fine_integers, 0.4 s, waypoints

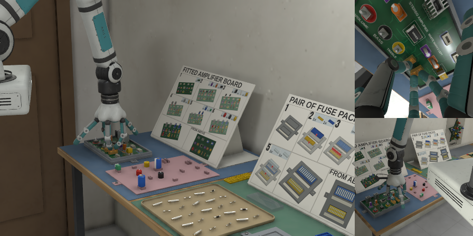R 415 259 40, 0 0 -100, 31 -95 0, 20, tips 0 -18 147, 112 -37 129, 10 15 147, -10 15 147, -112 -37 129. Base. Camera 228 -1583 650, 21 94 -27, 98 -22 0
41464,25917,4032,-30996,-4965,-5,2040,0,-1825,14673,11236,-3666,12930,1034,1495,14680,-1045,1485,14688,-11245,-3651,12905,0,0,0

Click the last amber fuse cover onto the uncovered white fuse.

41400,25931,3164,-30980,-4956,-19,2078,0,-1819,14675,11267,-3672,12902,1088,1507,14684,-1136,1587,14699,-11148,-3650,12991,19,5,1
